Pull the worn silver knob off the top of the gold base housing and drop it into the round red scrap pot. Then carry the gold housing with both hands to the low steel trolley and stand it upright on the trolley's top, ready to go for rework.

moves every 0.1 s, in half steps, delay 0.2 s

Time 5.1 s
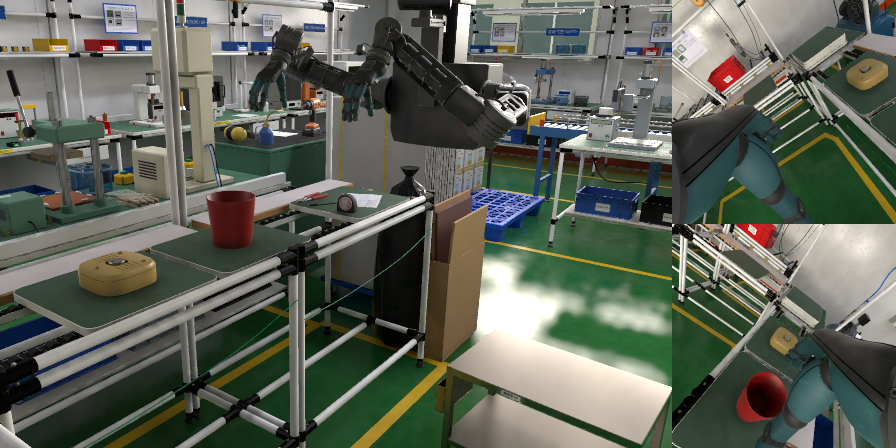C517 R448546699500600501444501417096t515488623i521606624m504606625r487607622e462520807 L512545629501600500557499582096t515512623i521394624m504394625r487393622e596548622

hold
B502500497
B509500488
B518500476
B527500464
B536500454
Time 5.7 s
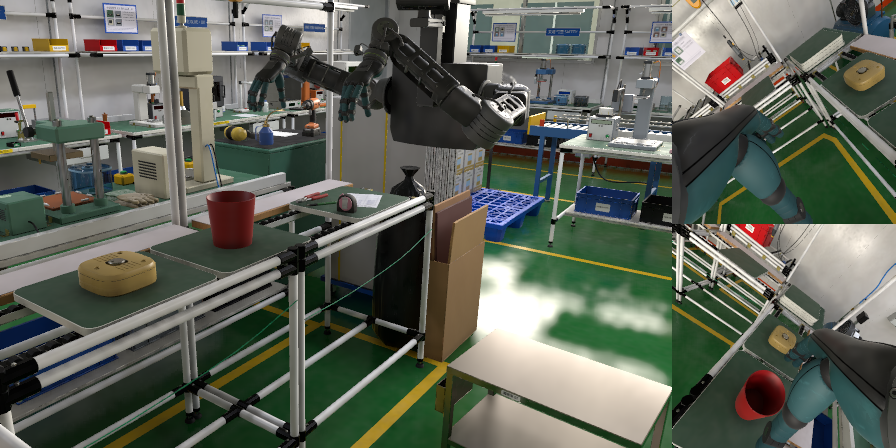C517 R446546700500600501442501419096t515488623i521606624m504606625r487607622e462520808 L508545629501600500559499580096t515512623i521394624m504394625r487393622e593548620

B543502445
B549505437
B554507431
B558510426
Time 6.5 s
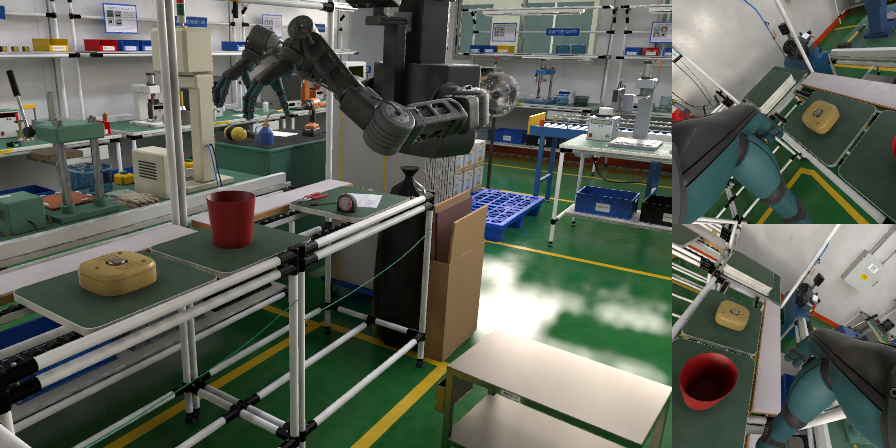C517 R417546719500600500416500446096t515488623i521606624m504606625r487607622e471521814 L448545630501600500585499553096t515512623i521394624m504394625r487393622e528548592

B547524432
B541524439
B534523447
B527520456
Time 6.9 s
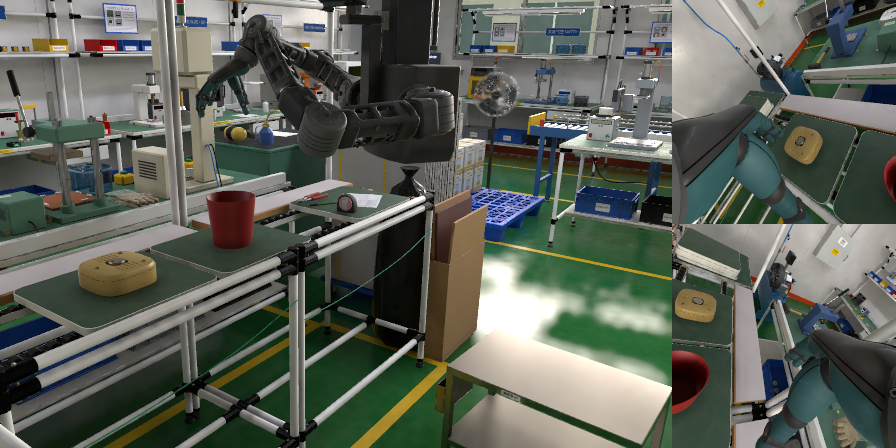C517 R410546729500600500406500465096t515488623i521606624m504606625r487607622e482521810 L421545636501600500594499533096t515512623i521394624m504394625r487393622e489548582

B520515467
B513510478
B505505490
hold
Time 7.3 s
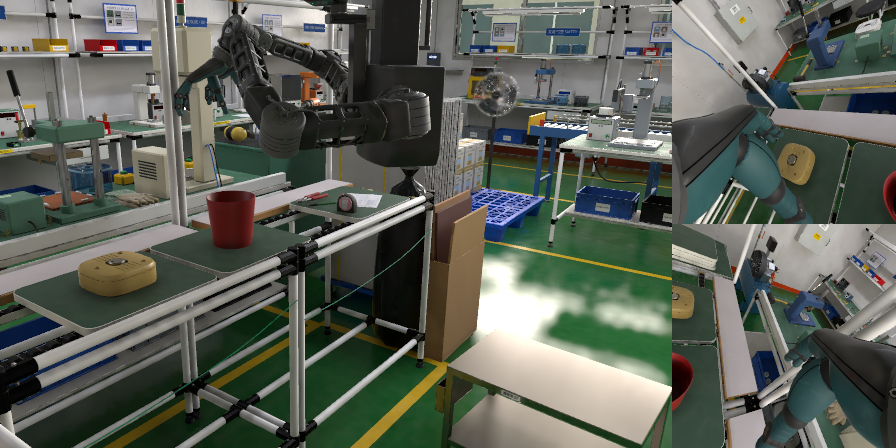C517 R409546734500600500403500477096t515488623i521606624m504606625r487607622e492521805 L408545640501600499598499522096t515512623i521394624m504394625r487393622e466548578

hold
hold
hold
hold
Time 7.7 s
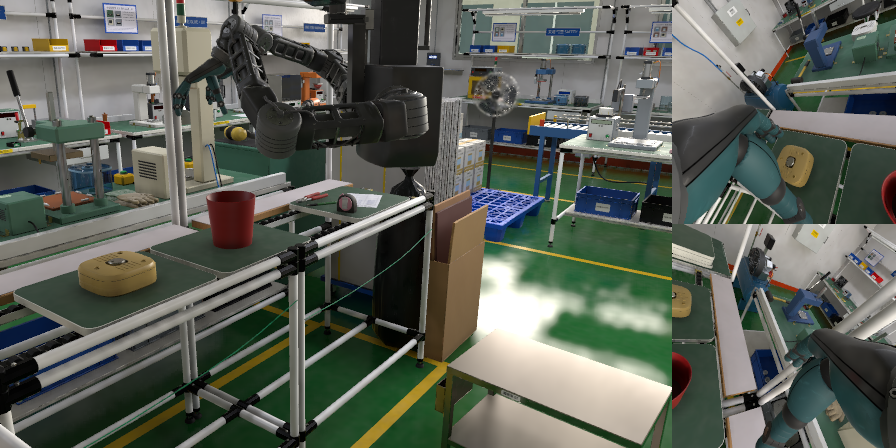C517 R409546735500600500402501478096t515488623i521606624m504606625r487607622e493521805 L408545641501600500598499521096t515512623i521394624m504394625r487393622e464548578

hold
hold
hold
Li499500500m500513500r500505501
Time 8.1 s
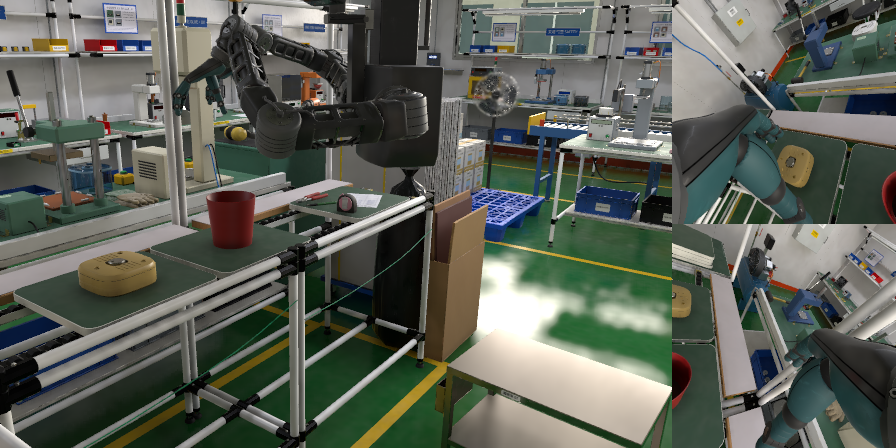C517 R409546735500600500402501478096t515488623i521606624m504606625r487607622e493520805 L408545641501600500598499521096t515512623i521394624m504394625r487393622e464548578

Li497500500m500539491r500528499
Li495500500m501557468r501560478
Li495500500m502547454r502559452
Lm502523460r504535447
Lr502509470
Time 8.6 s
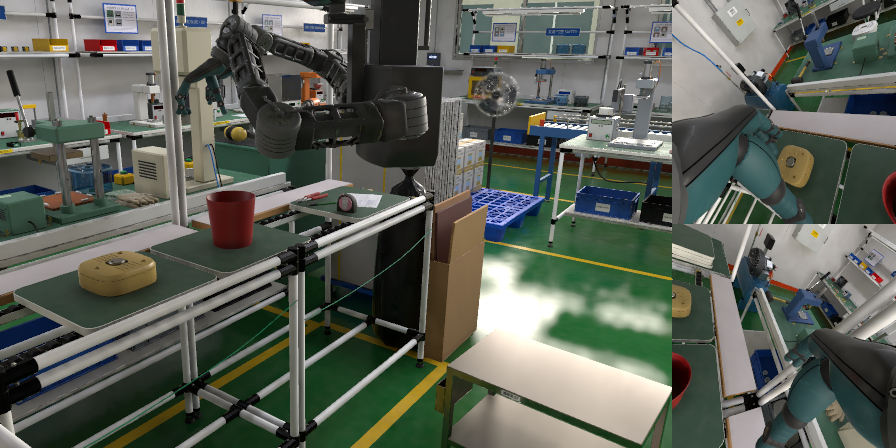C517 R409546735500600500402501478096t515488623i521606624m504606625r487607622e493520805 L408545641501600500598499521083t515512623i518395624m504433615r486425619e464548578

Lm501501492r500501491
Lr500500496
hold
Lr500499497
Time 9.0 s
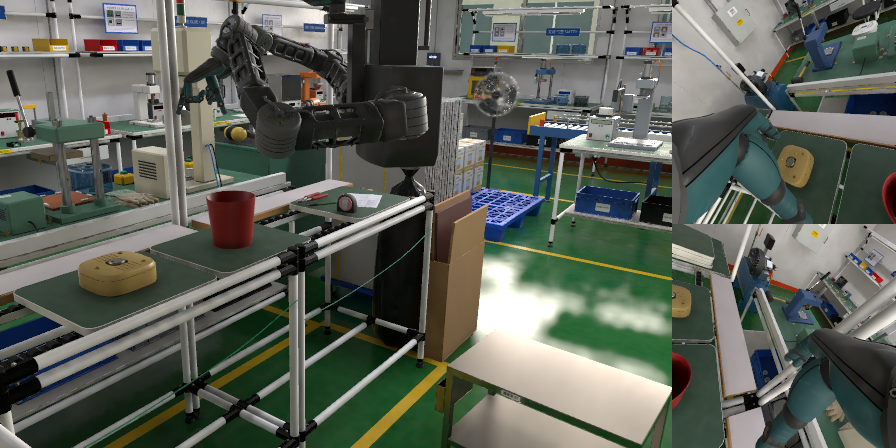C517 R409546735500600500402501478096t515488623i521606624m504606625r487607622e493520805 L408545641501600500598499521072t515512623i515395624m506456575r490460570e464548578

hold
hold
R504518511 L481528484500492500500t500491502i500515502e509490475
R506536520 L460554467500484500500t500488501i500517498e518482457
R508544518e468644507 L456564458500480500500t500488501i500515496e518482457
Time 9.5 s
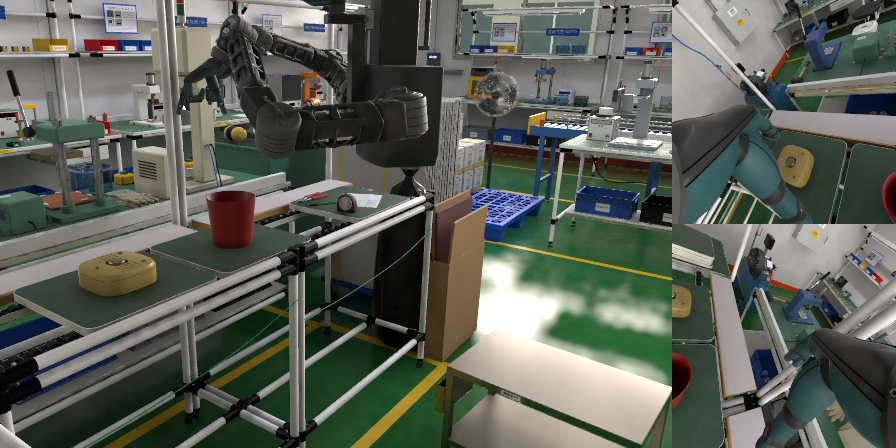C517 R409546735500600500402501478096t515488623i521606624m504606625r487607622e493520805 L408545641501600500598499521072t515512623i515395624m507457574r490460566e464548578

R508544520e463658492 L457562460502480500500t500490498i500512485e515492470
R507546524500502500500e478644481 L454564459502480500500t500490493i501510485
R510554531e501620478 L448570456500478500500t500488485i500504493
R511558535 L447578454500476500500t501488487i500501500
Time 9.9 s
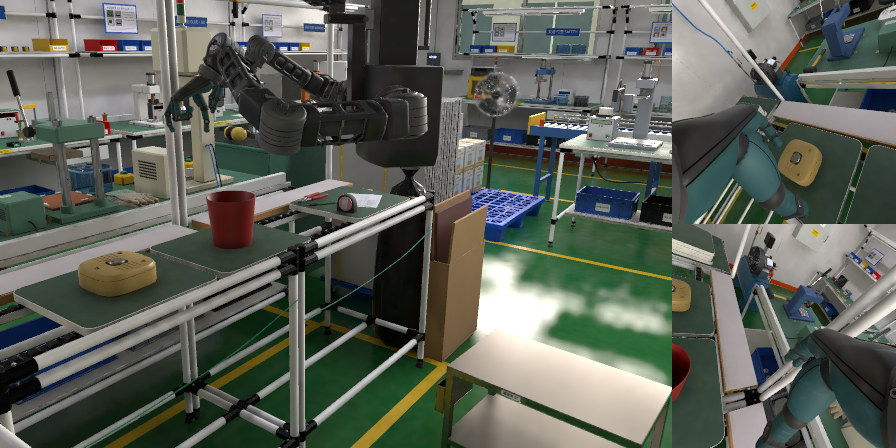C517 R410555739500600500403500478096t515488623i521606624m504606625r487607622e487548805 L399558633501600500594499534047t515498624i515415619m507457574r490460566e467545570

R511558535 L445578451500476502500t500487499i501510496m500500498r500500498
R511558533 L445580451500476502500t500501500i501502496m499500500r500500499
R510558531502502500500 L445578451500476502500t499500498i500500501
R510558531 L445578451500476502500t500504494i499494500m500500501r500500501
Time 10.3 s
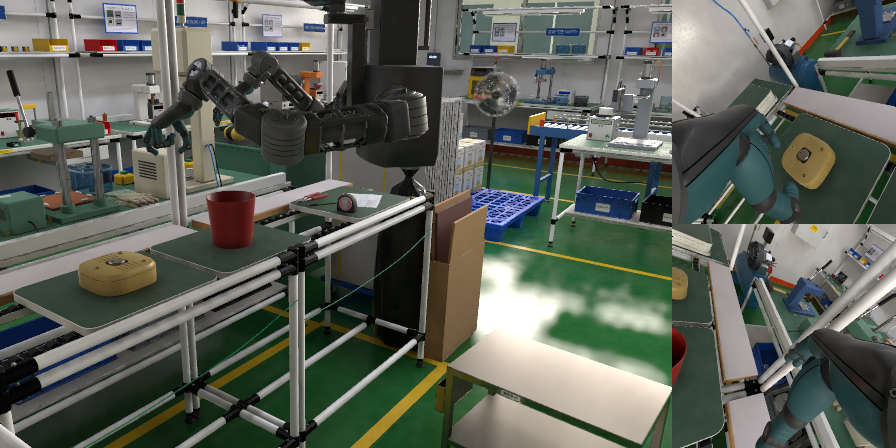C517 R412565745500600500402500478096t515488623i521606624m504606625r487607622e490573800 L389572624501600500588499548031t516485611i515421612m507457574r490460566e468551569

R510560531 L443578453500476502500t500501495e493520523
R510558531 L443578453500476502500t500501497e489516530
R512558531 L445578453500476500500t500500498e488514538
R512558531 L447580454500476502500
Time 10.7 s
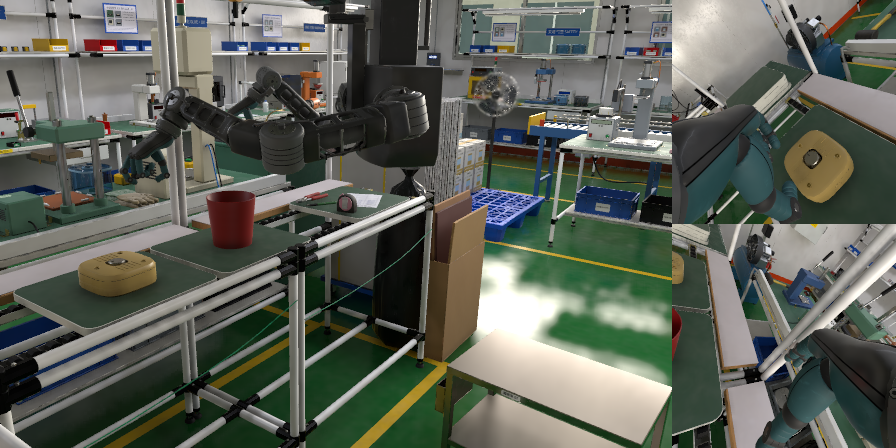C517 R415580752500600500402500479096t515488623i521606624m504606625r487607622e500586796 L375591612501600500576500565030t516484609i516422608m506457574r490460566e467557573

R510556531 L450584458500474502500
R508552528 L458590466500478502500
R509548526 L470592477500488502500
R508542522 L483588484
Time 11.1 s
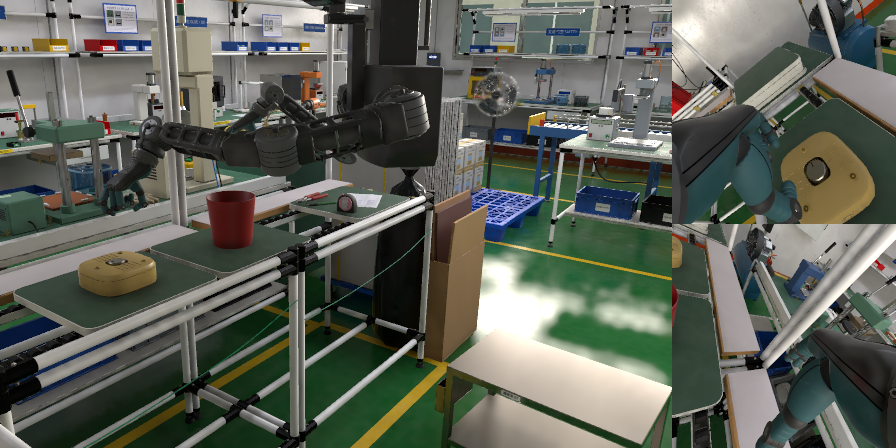C517 R417593759500600500402500478096t515488623i521606624m504606625r487607622e511594791 L363609602501600500563499578030t516484607i516421608m506457574r490460566e464560584

R506538520 L491578492
R505528515 L496556499
R503512507 L497526503
hold
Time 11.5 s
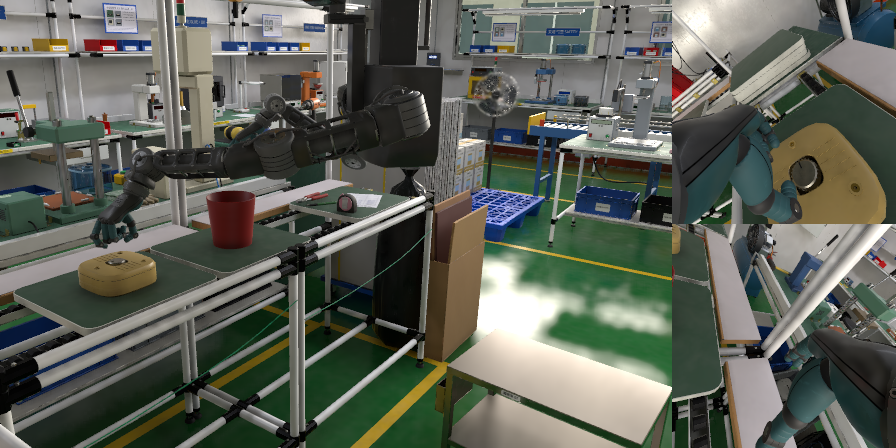C517 R418601764500600500402500478096t515488623i521606624m504606625r487607622e518598787 L359626598501600500558500581030t516484607i516421608m506457574r490460566e462565596

L498498500
hold
L502502500
L500506502502502500500
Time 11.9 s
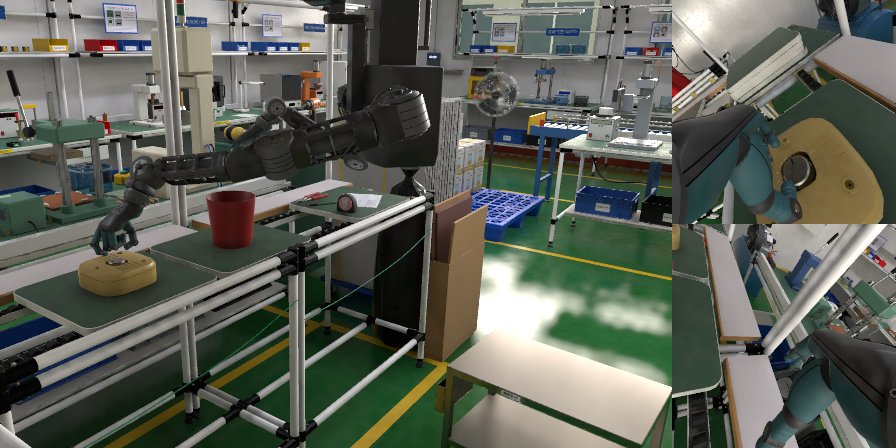C517 R419604765500600500402500479096t515488623i521606624m504606625r487607622e520599787 L359631598500600500559500581030t516484607i516421608m506457574r490460566e462566599

L498508502502504502500
L498510502502504502500
L499510504502506502500
L499510504502506502500
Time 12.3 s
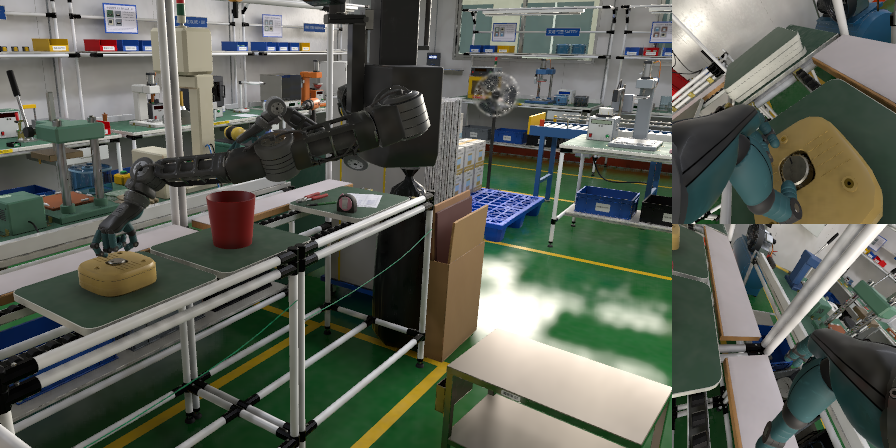C517 R419604765500600500402500479096t515488623i521606624m504606625r487607622e520599787 L359632598499600501560500580030t516484607i516421608m506457574r490460566e462566598

L500510500502504502500
L498510502502504502500
L498510502502504502500
L500510502
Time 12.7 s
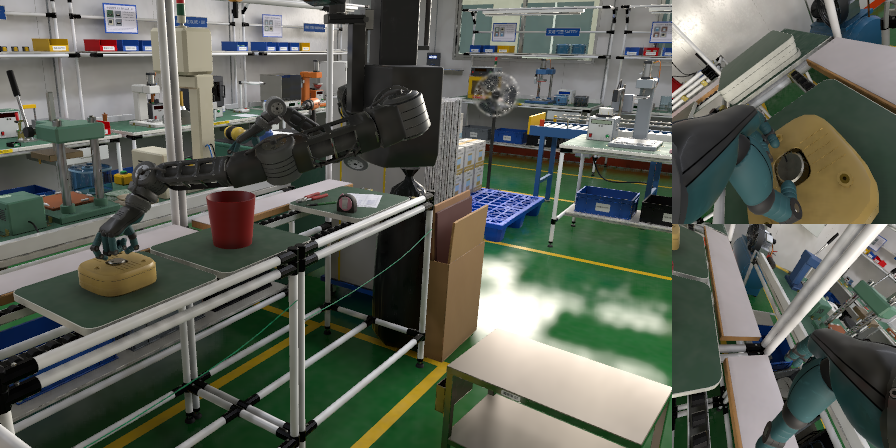C517 R419604765500600500402500479096t515488623i521606624m504606625r487607622e520599787 L359635599498600502563500578030t516484607i516421608m506457574r490460566e463568596

L500510500
L500510500
L500510500
L500512500
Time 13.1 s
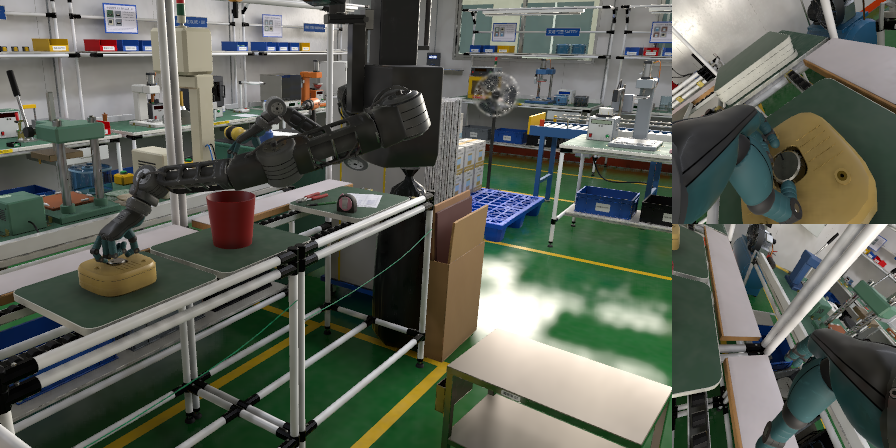C517 R419604765500600500402500479096t515488623i521606624m504606625r487607622e520599787 L358637599497600502564500577030t516484607i516421608m506457574r490460566e464569596

L500512500
L502500498
hold
hold
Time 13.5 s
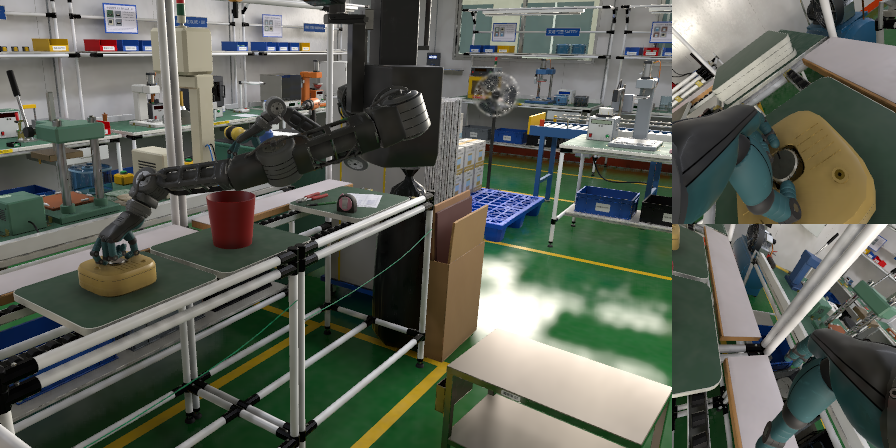C517 R418604765500600500402500479096t515488623i521606624m504606625r487607622e520599787 L358638599497600503564500577030t515484607i516421608m506457574r490460566e463569598

hold
hold
hold
Lt501495499i501505500
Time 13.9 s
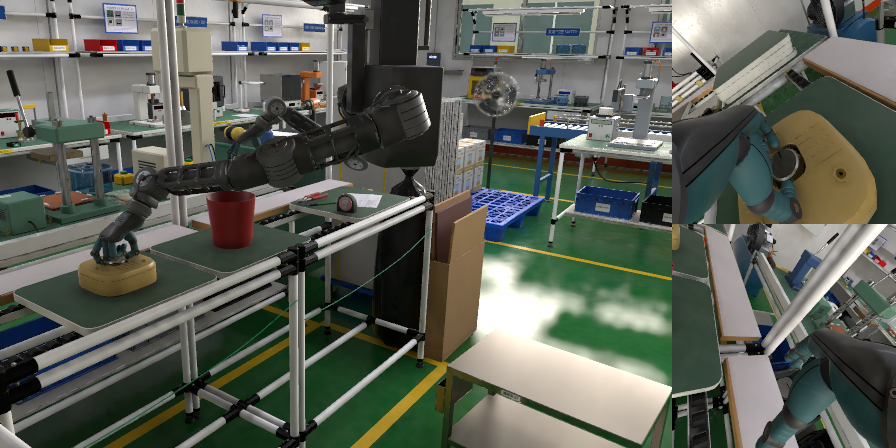C517 R419604765500600500402500479096t515488623i521606624m504606625r487607622e520599787 L358638599497600503564500577030t516484607i516421608m506457574r490460566e464570597

hold
Li501505500
Lt500497500i500505500
Li500505500
Lt500498500i500505500
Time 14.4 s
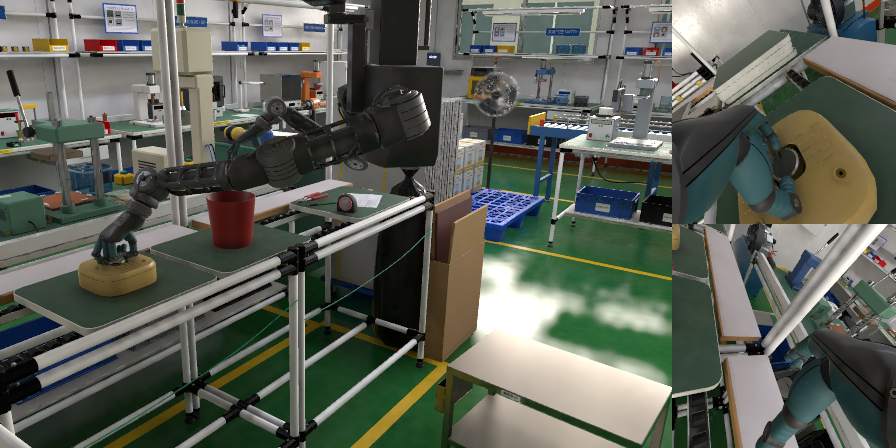C517 R419604765500600500402500479096t515488623i521606624m504606625r487607622e520599787 L358638599497600502564500577023t517480606i517426608m506457574r490460566e464570597

Lt500502500i500501500
Lt500499500i500502499m500500498r500500498
L500502500t500498499i500503498m500500497r500500497
L500504500t501495499i501504499m500500497
Lm500500497r500500497
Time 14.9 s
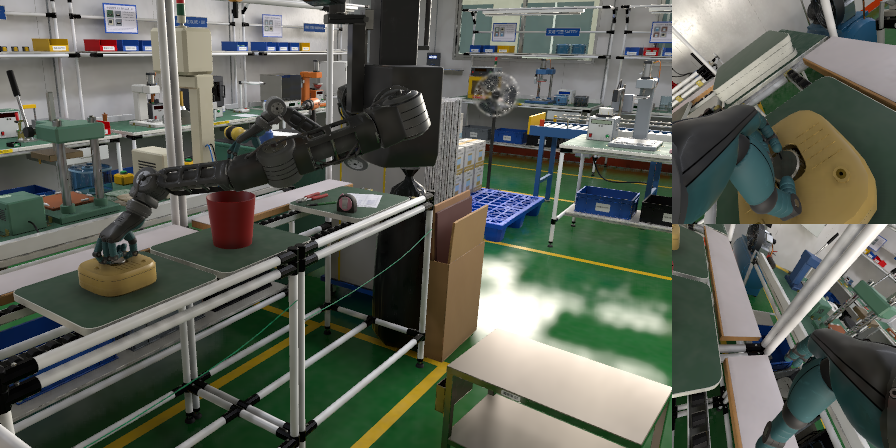C517 R419604765500600500402500479096t515488623i521606624m504606625r487607622e520599787 L358638599497600502564500577021t516479606i517430608m506457573r490460565e464570597

Li501505499m500500497r500500497
Lt500497499m500500497
Lm500500497r500500497
hold
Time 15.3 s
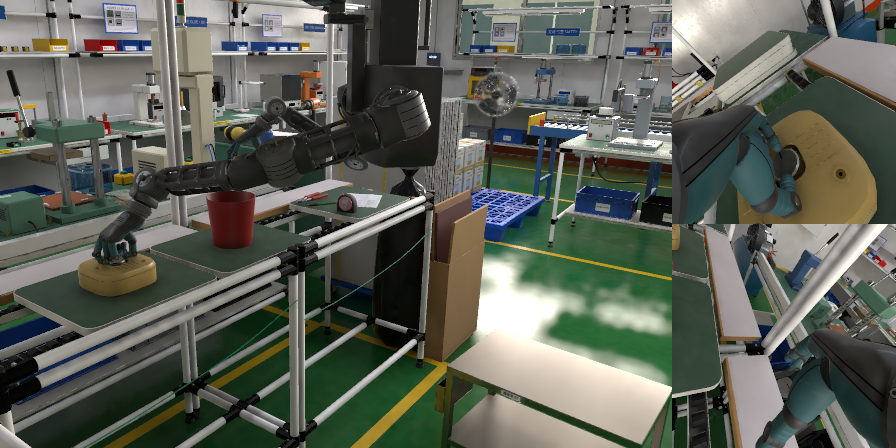C517 R419604765500600500402500479096t515488623i521606624m504606625r487607622e520599787 L358638599497600502564500577020t517478606i517429608m506456569r490460561e464569597

Lm500500497r500499498
hold
L500498500
L500492500m500499499r500499499
L500482500
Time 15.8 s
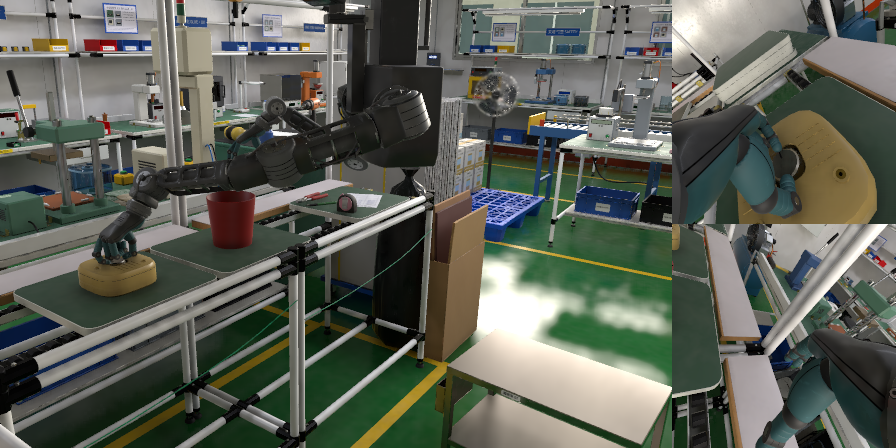C517 R419604765500600500402500479096t515488623i521606624m504606625r487607622e520599787 L358638599497600502564500577020t517478606i517429608m506456565r490459558e464570597

R502500498 L502474500
L503462503
L508448510
L517434526500506500500
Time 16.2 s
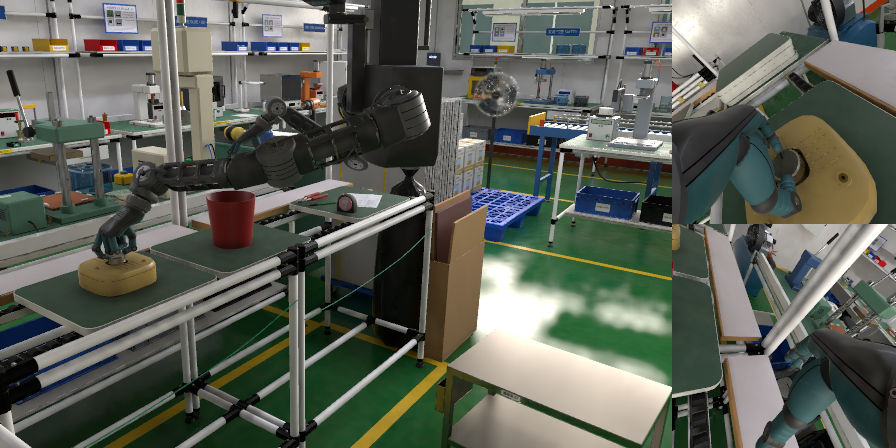C517 R419604765500600500402500479096t515488623i521606624m504606625r487607622e520599787 L359634599497600502564500577021t517478607i517429608m506455564r490458557e464569594

L533428546500518500500
R500500500 L547430559498526500500
L551434566498528500500e515490450
L554440573500526500500e510488463
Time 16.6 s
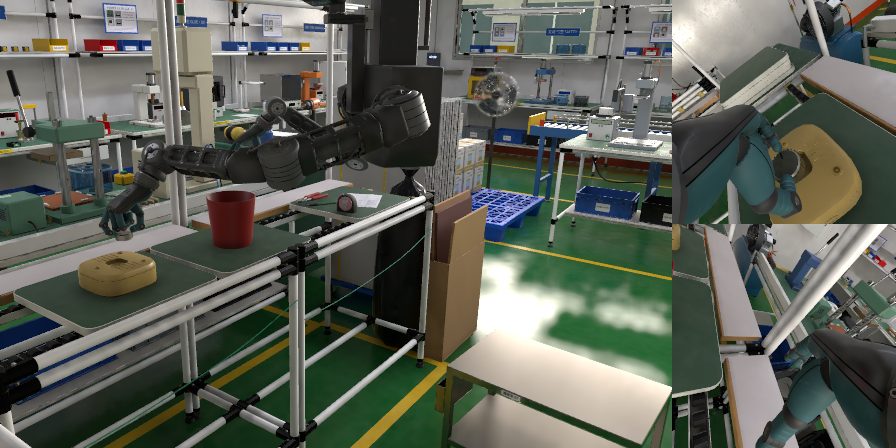C517 R419604765500600500402500479096t515488623i521606624m504606625r487607622e520599786 L364619606496600502570501571021t517478606i517429608m506455564r490458557e466568584

L557448578500524500500e507492477
L560460581498526498500
L560468582498532498500
L560478584498536500500
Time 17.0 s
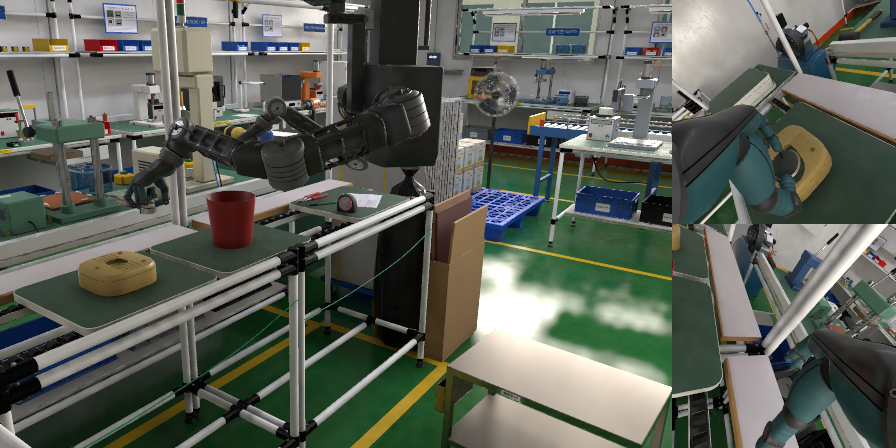C517 R419604765500600500402500479096t515488623i521606624m504606625r487607622e520599786 L376607622496600502583502556021t517478606i517429608m506455564r490458557e469566576

L562486585498536500500
L565492588498536500500e500502500
L565496588500536500500
L563498587500536500500
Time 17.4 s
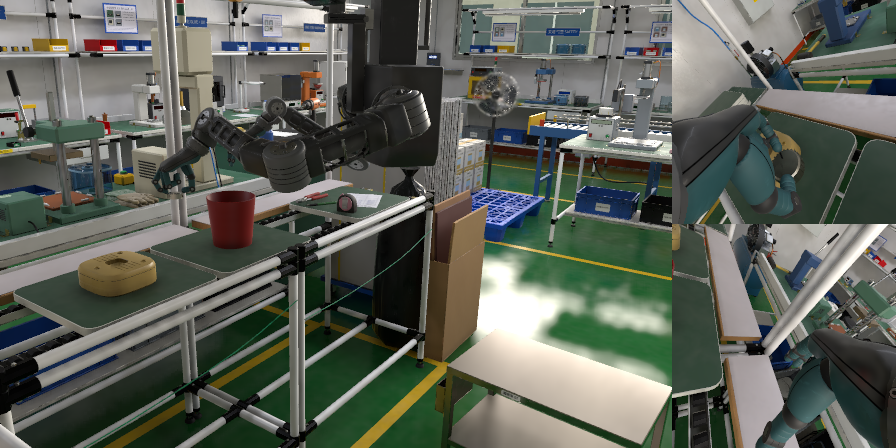C517 R419604765500600500402500479096t515488623i521606624m504606625r487607622e520599786 L387602638496600501593503536021t517478606i517429608m506455564r490458557e470567574

L565500588498536500500
L565500588498536502500
L565500588498536500500e491502525
L560508582498534500500e490502527
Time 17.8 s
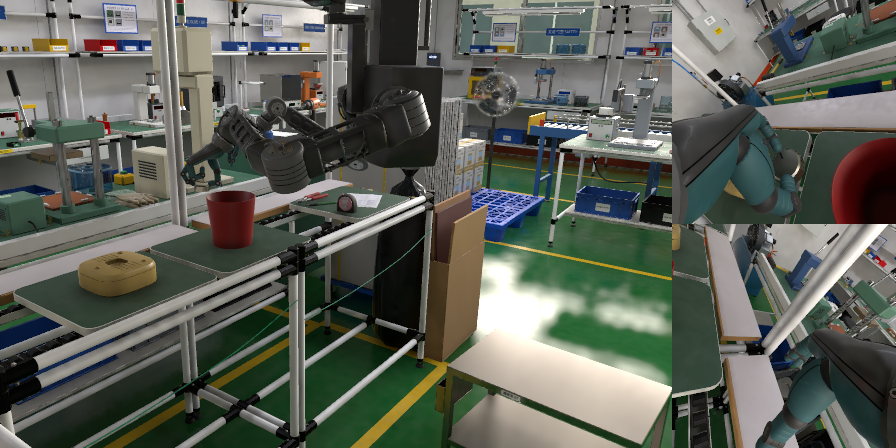C517 R419604765500600500402500479096t515488623i521606624m504606625r487607622e520599787 L403602660496600501600504506021t517478606i517429608m506455564r490458557e469568577

L553524575500530500500e494510527
L544542561500522500500
L528554539500512500500
L514548519
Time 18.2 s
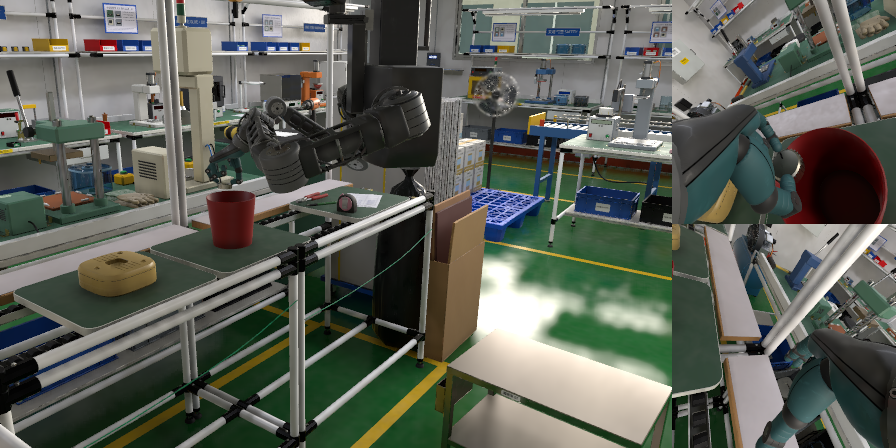C517 R419604765500600500402500479096t515488623i521606624m504606625r487607622e520599787 L416605677495600501598505482021t517478606i517429608m506455564r490458557e467570583

L505526505
hold
hold
hold
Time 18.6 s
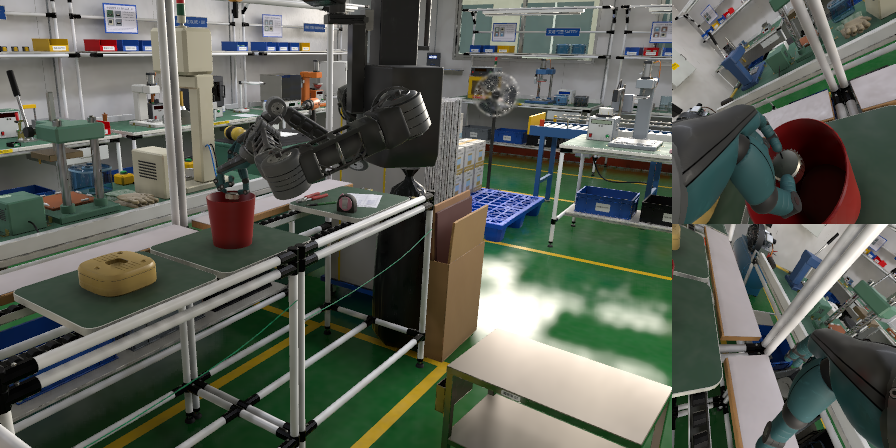C517 R419604765500600500402500479096t515488623i521606624m504606625r487607622e520599787 L419613681495600501598505478021t517478606i517429608m506455564r490458557e468574585

Lt499498499i500503499
Lt500499500i500501500
Lt500502500i500498500
Lt499504500i500496500
Lt499509503i499490502m500500502r500501502
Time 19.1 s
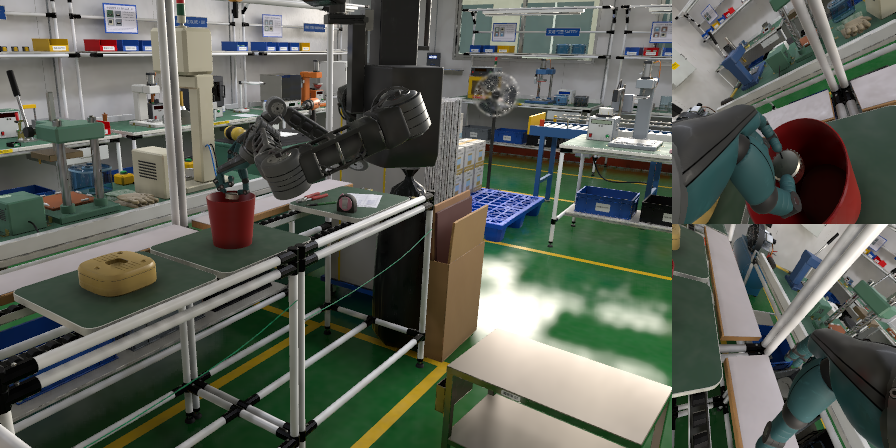C517 R419604765500600500402500479096t515488623i521606624m504606625r487607622e520599787 L419613681495600501598505479021t517478607i517429608m506455564r490458557e468574585

Lm500501505r500501505
Li499495502m500500506r500501505
Lt499501501m500500506r500501505
Li499500500m500500505r500501504
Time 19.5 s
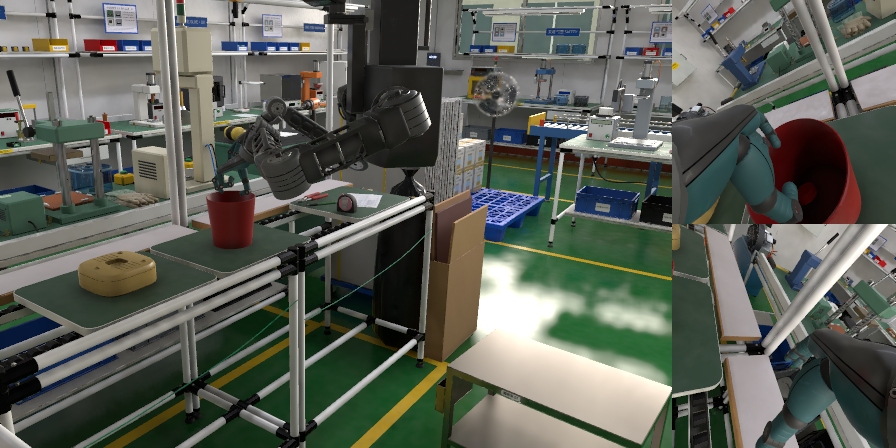C517 R419604765500600500402500479096t515488623i521606624m504606625r487607622e520599787 L419613681495600501598505479033t516486609i516420610m506456567r490459561e468574585

hold
L500486500r500500502
L500456500m500500501
L500432502
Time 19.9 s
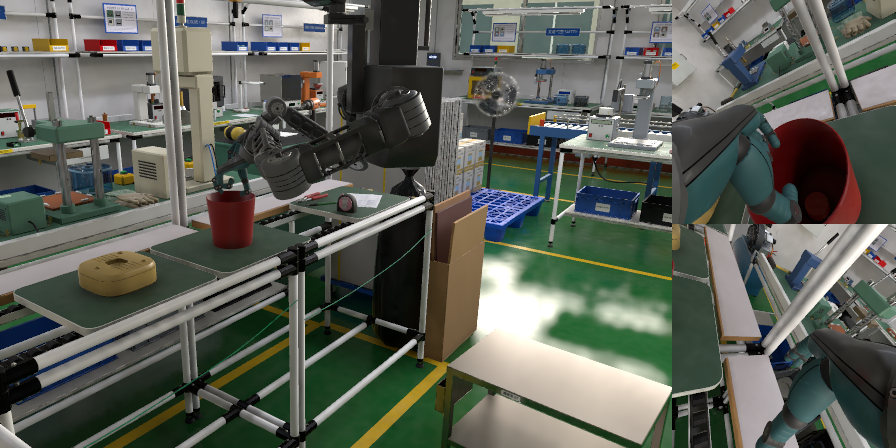C517 R419604765500600500402500479096t515488623i521606624m504606625r487607622e520599787 L419613681495600501598505479034t515487610i515420610m506456573r490460565e468574585

L500424502e485462505
L500426500
L500436500
L502454500
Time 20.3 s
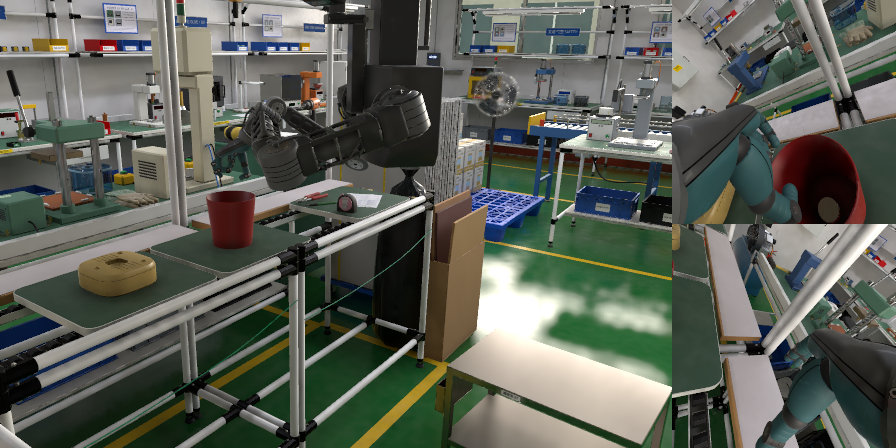C517 R419604765500600500402500479096t515488623i521606624m504606625r487607622e520599787 L419598681495600501598505479034t515487610i515420610m506456574r490460566e466569586

L502478502
L500494500
hold
hold
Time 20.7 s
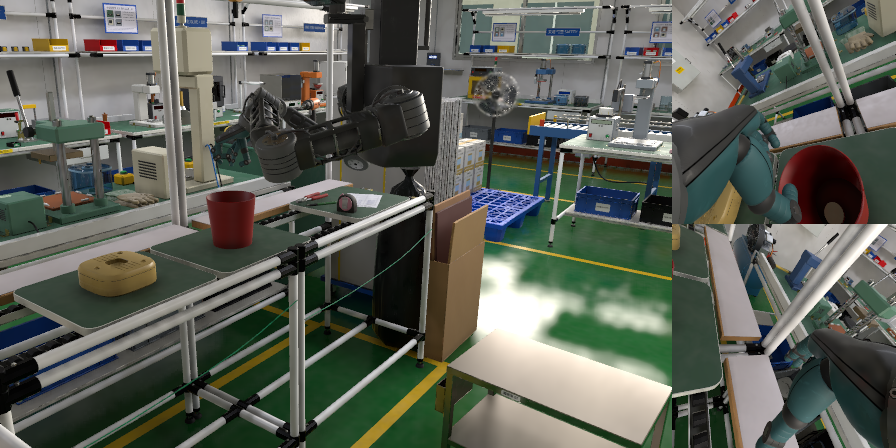C517 R419604765500600500402500479096t515488623i521606624m504606625r487607622e520599786 L419590681495600501598505479034t515487610i515420610m506456574r490460566e464564587

hold
hold
L498502500
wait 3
R498500500 L500500502 B500500503
B500500514
B500500529
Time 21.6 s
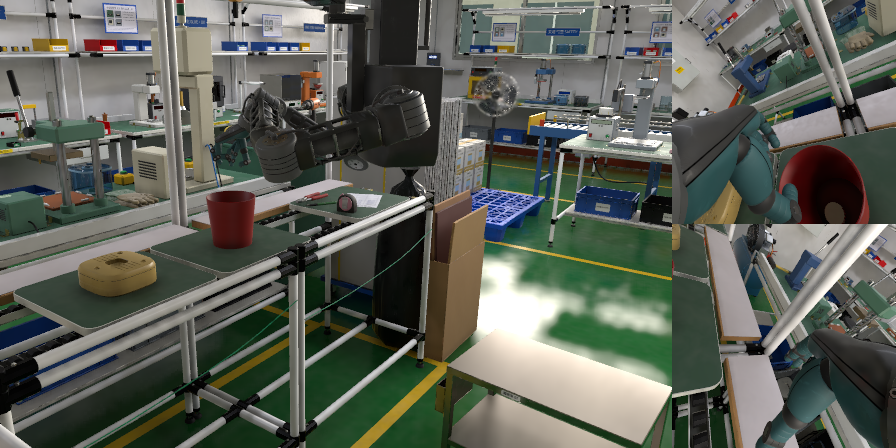C517 R419604765500600500402500479096t515488623i521606624m504606625r487607622e520599786 L419590681495600501598505479034t515487610i515420610m506456574r490460566e464565587

L498500498 B500500544
B500500557
B500500565
B500499568
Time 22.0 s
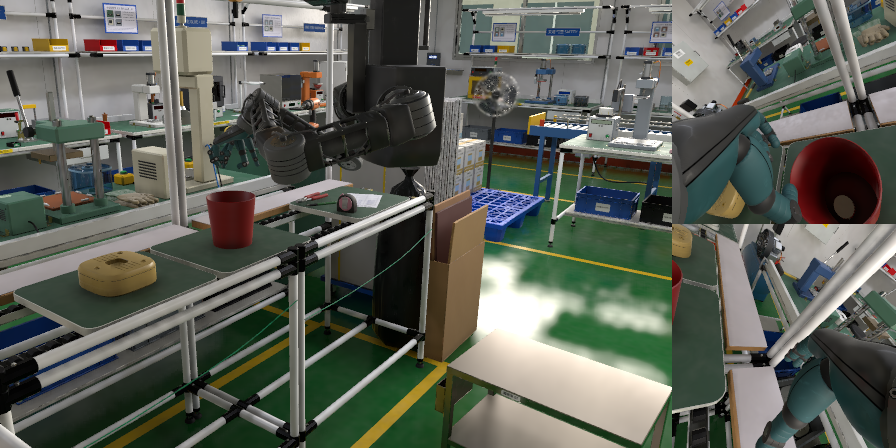C517 R413604758500600500404500473096t515488623i521606624m504606625r487607622e510599785 L418590674495600501599505485034t515487610i515420610m506456574r490460566e471565581

B500499568
B500500563
R502500500 B500501554
B500500542
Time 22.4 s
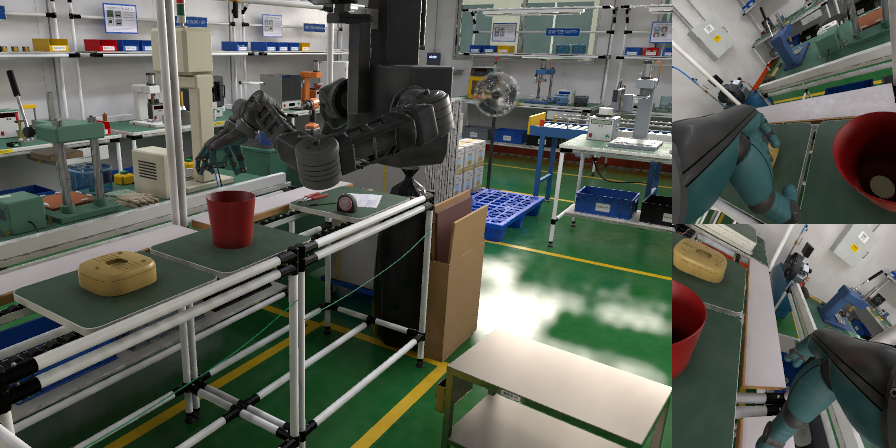C517 R397604728500600500412500452096t515488623i521606624m504606625r487607622e487599778 L420590648495600500600505507034t515487610i515420610m506456574r490460566e490565570

B500500527
B500500511
hold
hold
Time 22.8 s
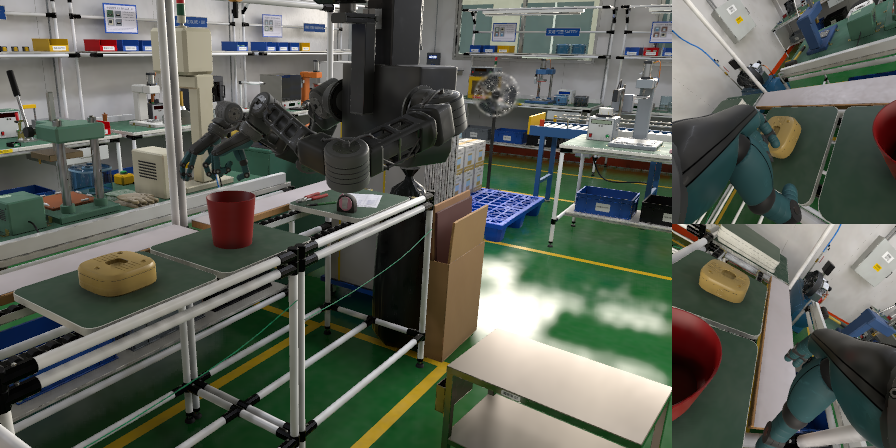C517 R390604709500600500419500441096t515488623i521606624m504606625r487607622e474599770 L424590632495600499598505520034t515487610i515420610m506456574r490460566e504565565

hold
hold
hold
hold
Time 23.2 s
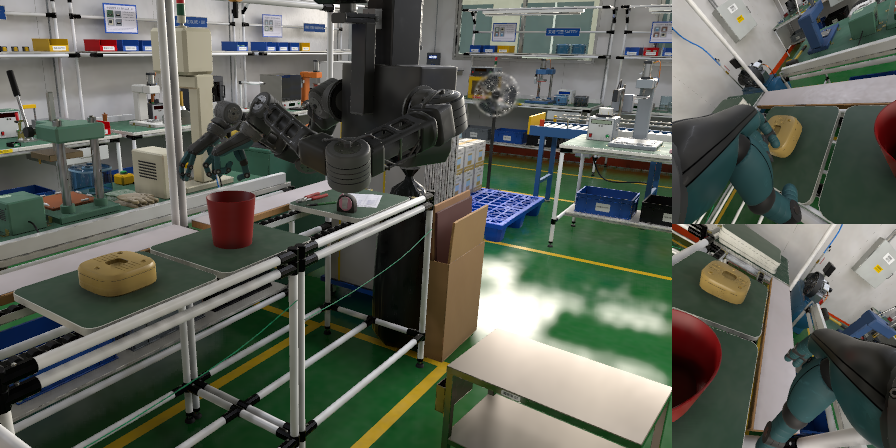C517 R390604709500600500419500441096t515488623i521606624m504606625r487607622e474599770 L424590632495600499598505520034t515487610i515420610m506456574r490460566e504565565

R484492468494506489500 L485504484505494503500
R468484438489514477500 L472508467511488506500
R457478425487518473500 L461508455513484507500
R459480424488518471500 L461508455513482507500
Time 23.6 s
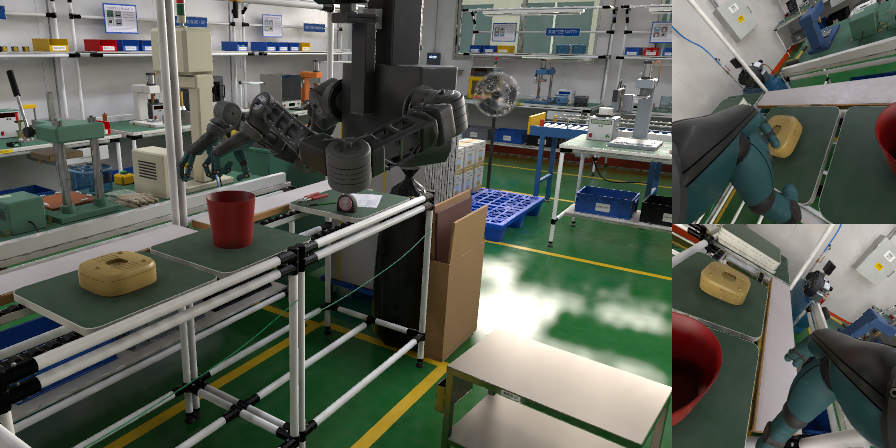C517 R390603706503600498419502442096t515488623i521606624m504606625r487607622e470598769 L423591631495600501597505522034t515487610i515420610m506456574r490460566e504565565

R463482423486518470500 L462510457513482507500
R462480422486518470500 L463510455515482507500
R462480422486518470500 L461510455514482509500e510506492
R462480422485518472500 L461510455512482509500e507506495
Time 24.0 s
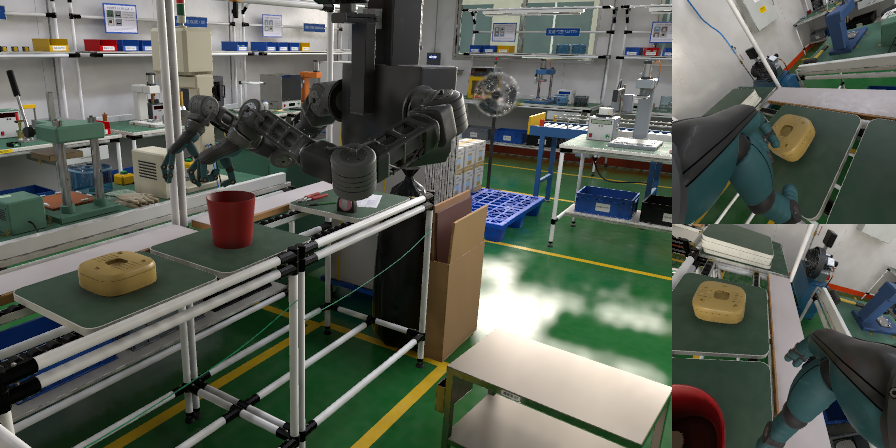C517 R382599689524596488413516453096t515488623i521606624m504606625r487607622e449592763 L415593622489599509593507535034t515487610i515420610m506456574r490460566e507569563

R463482423487518473500 L462508457512482509500
R461484424487520473500 L464510458515482507500
R461484424485520472500 L463510455515482507500
R463484425486518470500 L463512455512484509500
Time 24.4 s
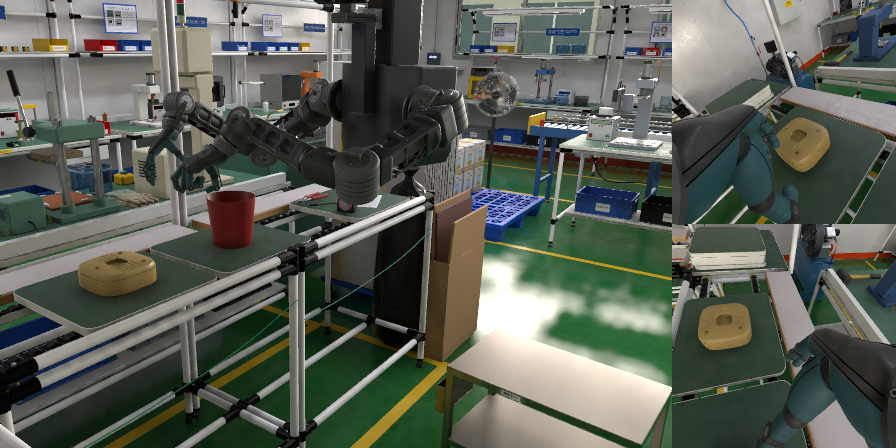C517 R374594672543587474413532463096t515488623i521606624m504606625r487607622e434588748 L406595613481597517587508548034t515487610i515420610m506456574r490460566e509571562

R463484425488518471500 L462510457512484509500
R463484425487518473500 L462510457515482507500
R465484423487518473500 L460510457515482507500e497502505
R465486423487520473500 L462510457512482509500
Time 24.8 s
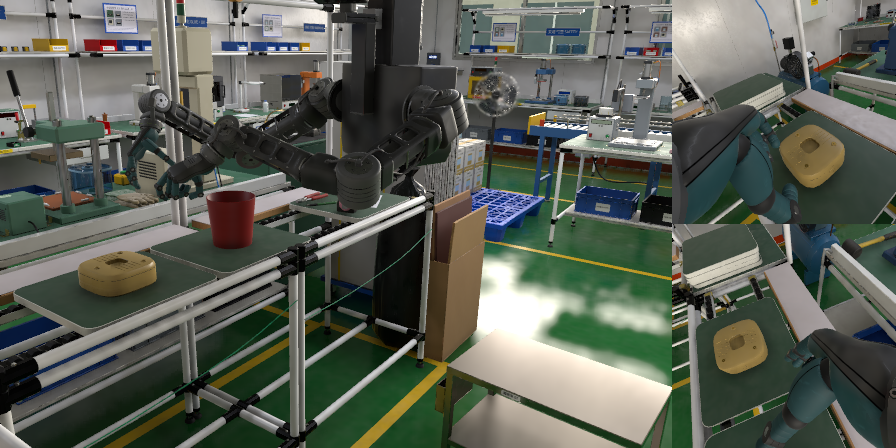C517 R366590655556572460417549471096t515488623i521606624m504606625r487607622e425586730 L397597603474593524580507560034t515487610i515420610m506456574r490460566e510573563

R463486425487520473500 L462508457512482509500
R465486425487518473500 L462512457513482507500
R465486425487518473500 L464510459512484509500
R467488425487520473500 L467508464510484508500
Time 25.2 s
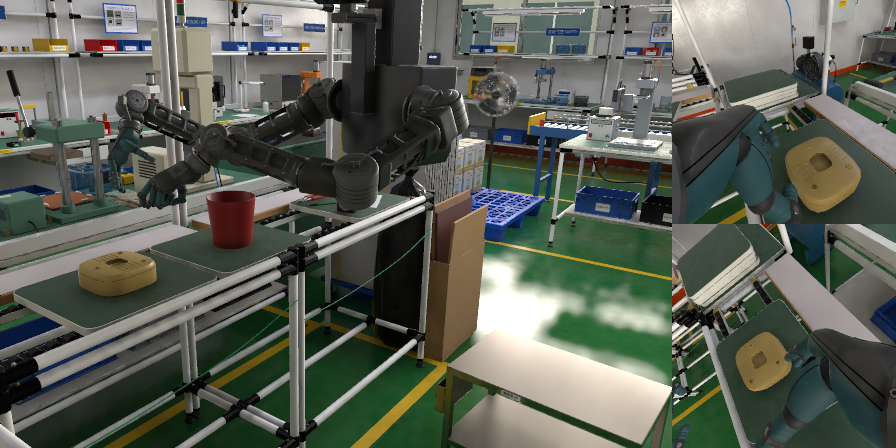C517 R359586638563554445426563477096t515488623i521606624m504606625r487607622e419580712 L388599594465589530571504571034t515487610i515420610m506456574r490460566e508574565

R470488432489518475500 L472508467511486506500
R475490445490514479500 L477508475509488504500
R484494468494508489500 L487504483
R496500491499504496500 L495500495502498502500
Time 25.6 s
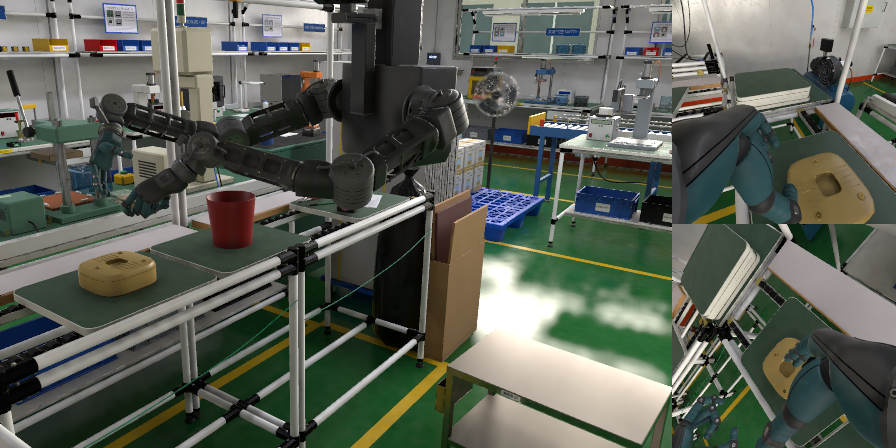C517 R352582621565535432438576480096t515488623i521606624m504606625r487607622e416568697 L381601586457584533562501578034t515487610i515420610m506456574r490460566e506575569

hold
R500502502
hold
L500502500
